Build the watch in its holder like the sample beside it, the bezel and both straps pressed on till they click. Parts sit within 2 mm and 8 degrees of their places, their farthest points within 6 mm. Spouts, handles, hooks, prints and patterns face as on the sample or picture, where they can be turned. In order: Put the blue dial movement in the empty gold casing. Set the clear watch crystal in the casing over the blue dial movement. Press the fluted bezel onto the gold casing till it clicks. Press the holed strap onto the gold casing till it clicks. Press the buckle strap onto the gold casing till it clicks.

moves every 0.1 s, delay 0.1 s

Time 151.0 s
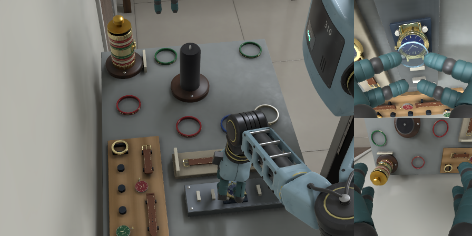C551 R492674488500600500511500401112t519434631i519566631m481566631r481434631e533642548 L528751404488599501496500400022t519519608i519480609m481487606r481513606e566671339

L500508500501500500500
L501509500
L501508501501500500500
L501507501e500507499
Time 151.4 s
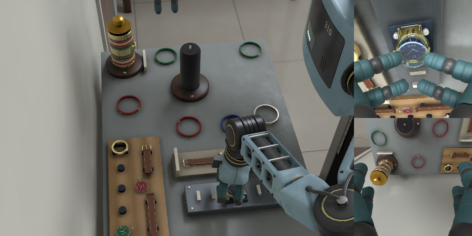C551 R492674488500600500511500401112t519434631i519566631m481566631r481434631e533642548 L527754404488599502496501400022t519519608i519480609m481487606r481513606e566672338

L501505500e501509499
Le501507499
hold
hold
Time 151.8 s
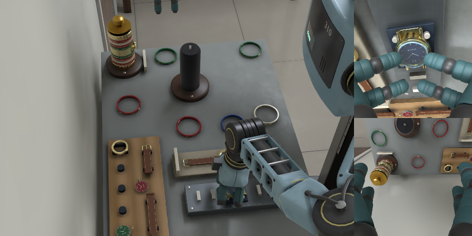C551 R492674488500600500511500401112t519434631i519566631m481566631r481434631e533642548 L527756404488599502496502400022t519519608i519480609m481487606r481513606e566675338

hold
Lt500498499i500504498
Lt500500501i500501500
Lt500502500i500498500m500498500r500502500
Lt500504500i500495500m500495500r500505500
Li500496500m500494501r500506501
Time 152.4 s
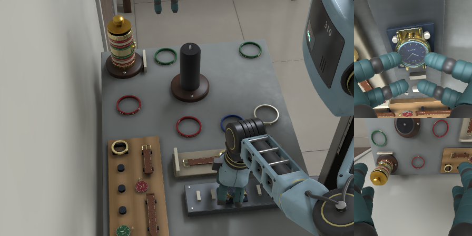C551 R492674488500600500511500401112t519434631i519566631m481566631r481434631e533642548 L528756404488599502496502400024t519520609i519480609m481486606r481514606e566675338

Lm500493502r500507502
Lm500494502r500506502
Lm500495502
Lr500503501
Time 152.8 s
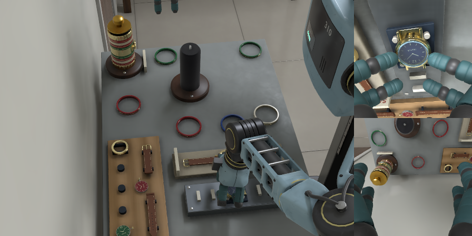C551 R492674488500600500511500401112t519434631i519566631m481566631r481434631e533642548 L528756404488599502496502400030t519523609i519476609m481479608r481521608e566675338

Lm500498501r500502501
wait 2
L501496501t500499500i500502499m500502500r500498500
L499491502t500497499i500505498m500504498r500495498
L490480506t500499500i500502500m500501500r500499500
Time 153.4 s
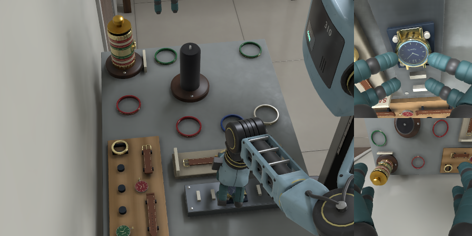C551 R492674488500600500511500401112t519434631i519566631m481566631r481434631e533642548 L527755404488599502496502400029t519523609i519477609m481478609r481522609e566675338

L478473513500501500500i500500501
L459474523499502499500m500499501
L444481531499503498500
L434491536499503498500
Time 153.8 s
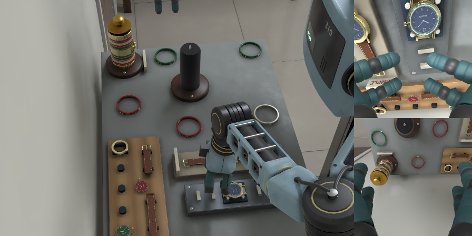C551 R492674488500600500511500401112t519434631i519566631m481566631r481434631e533642548 L518747409489599502494501400027t519522609i519478609m481478609r481522609e561672341

L431497538500503499500e450500550
L432503538500503499500e454503555
L432506538500503499500
L432510537499504499500
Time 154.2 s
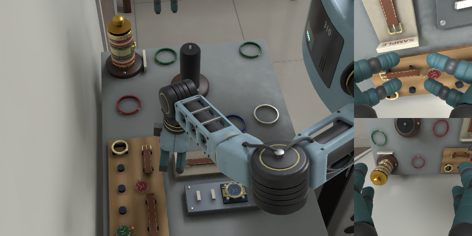C551 R492674488500600500511500401112t519434631i519566631m481566631r481434631e533642548 L493747421493600501491501400027t519522609i519478609m481478609r481522609e542671358

L432513536499504500500
L439515533
L449516528500502501500
L464514520500502501500
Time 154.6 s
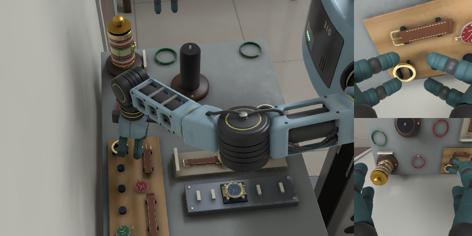C551 R492674488500600500511500401112t519434631i519566631m481566631r481434631e533642548 L470751434496600501487500401027t519522609i519478609m481478609r481522609e531677382

L478512511
L489508505
L496504500
hold
